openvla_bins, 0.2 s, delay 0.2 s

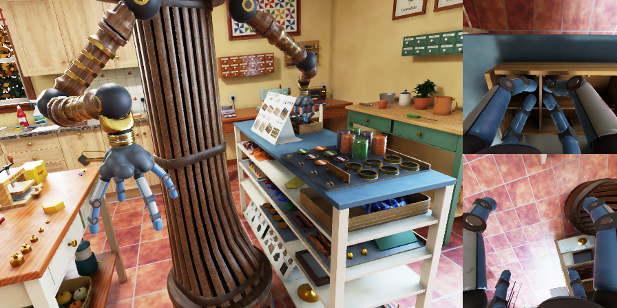R -248 144 721, 8 94 33, 73 -28 62, 195, tips 0 -110 179, 109 0 179, 0 109 179, -109 0 179. L 517 -241 1946, 8 94 33, 86 10 -51, 24, tips 0 21 178, 21 -1 179, 0 -23 179, -21 1 178. Base. Camera 505, -9 -94 -33

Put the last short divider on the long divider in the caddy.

128 128 128 128 128 128 255 128 128 128 128 128 128 128 128 128 128 128 128 129 120 96 129 140 132 39 128 128 128 128 128 128 128 129 128 128 128 128 128 128 128
